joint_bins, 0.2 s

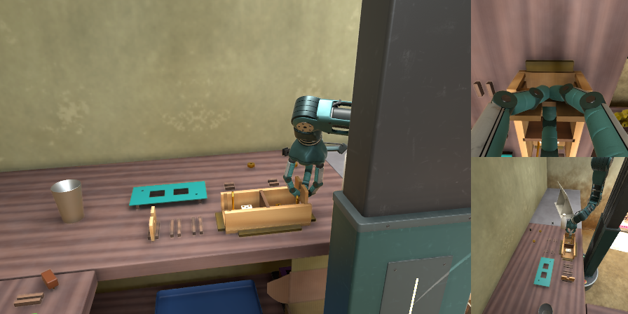R joints -65 -31 125 -39 -93 -87, 195 84 71, 2 5 -100, -87 48 1, 4, tips 0 -8 152, 6 4 152, -14 8 152. Torso joints 837. Base. Camera -621 358 534, 91 -11 -39, -13 -99 -3

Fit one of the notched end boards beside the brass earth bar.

129 128 115 128 139 135 0 128 128 128 128 128 128 128 128 128 128 128 128 128
